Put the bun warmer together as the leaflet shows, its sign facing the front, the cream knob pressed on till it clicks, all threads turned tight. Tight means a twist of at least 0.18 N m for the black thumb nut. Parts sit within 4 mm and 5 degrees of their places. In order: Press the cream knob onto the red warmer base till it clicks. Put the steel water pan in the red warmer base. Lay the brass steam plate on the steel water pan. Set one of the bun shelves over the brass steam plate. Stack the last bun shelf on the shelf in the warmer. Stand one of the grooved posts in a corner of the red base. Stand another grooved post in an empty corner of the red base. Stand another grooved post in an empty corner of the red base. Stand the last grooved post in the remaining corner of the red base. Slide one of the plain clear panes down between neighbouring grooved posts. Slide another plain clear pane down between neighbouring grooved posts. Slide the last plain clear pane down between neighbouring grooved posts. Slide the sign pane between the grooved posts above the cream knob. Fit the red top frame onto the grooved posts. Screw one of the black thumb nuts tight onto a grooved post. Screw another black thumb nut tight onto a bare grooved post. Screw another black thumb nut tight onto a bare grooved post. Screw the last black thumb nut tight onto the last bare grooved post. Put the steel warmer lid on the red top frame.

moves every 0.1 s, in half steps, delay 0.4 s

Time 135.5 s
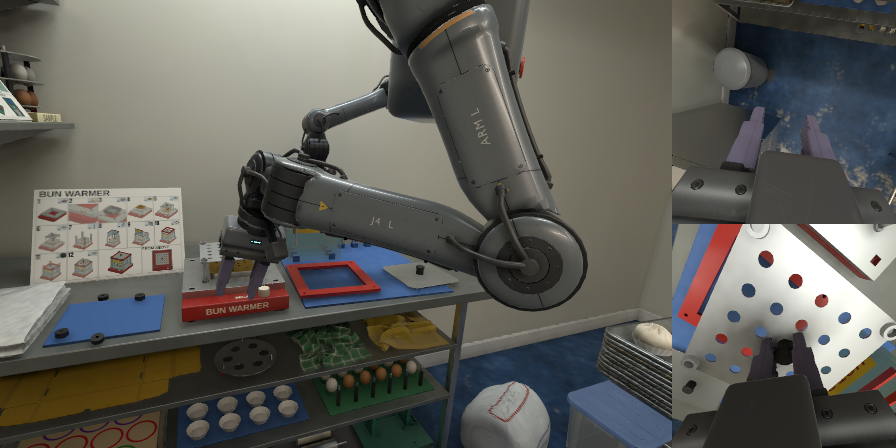C514 R480568534500600499409500542021e542468558 L458570395469594513590525537042e549529341

R387496442
R389498442
R397502440e405490396
R426514455500498500500e432492411
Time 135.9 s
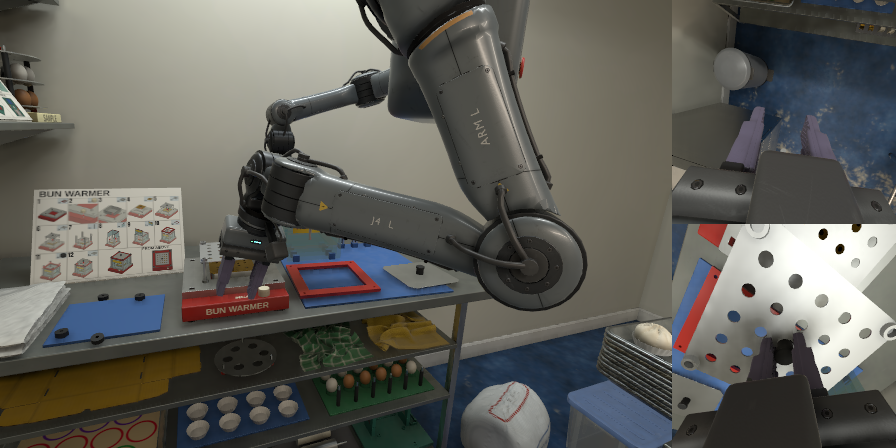C514 R454564523499600499409500541021e518468547 L458570395469594513590525537042e549529342

R456522476
R483518492
hold
hold
